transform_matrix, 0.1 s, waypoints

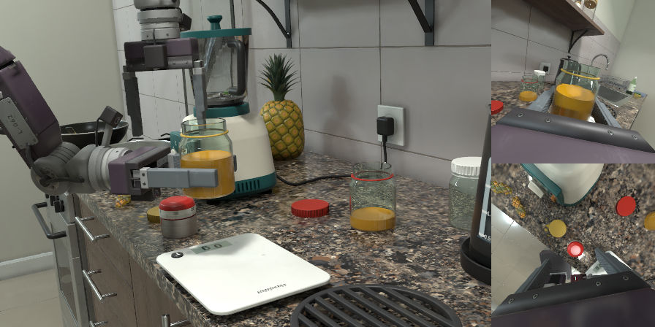R 468 -260 182, -1 -1 -100, 16 -99 0, 100. L 342 -393 141, 3 -100 0, -100 -3 0, 75. Camera -389 -684 327, 92 32 -22, 31 -95 -6
right matrix: 0.987 0.161 -0.011 0.468 0.161 -0.987 -0.006 -0.260 -0.012 0.005 -1.000 0.182; gripper: 0.100
left matrix: 0.000 -1.000 0.030 0.342 -0.005 -0.030 -1.000 -0.393 1.000 0.000 -0.005 0.141; gripper: 0.075

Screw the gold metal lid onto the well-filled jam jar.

right matrix: 0.979 0.202 0.000 0.509 0.202 -0.979 -0.001 -0.223 0.000 0.001 -1.000 0.098
left matrix: 0.003 -1.000 0.023 0.343 -0.005 -0.023 -1.000 -0.393 1.000 0.003 -0.005 0.142; gripper: 0.065
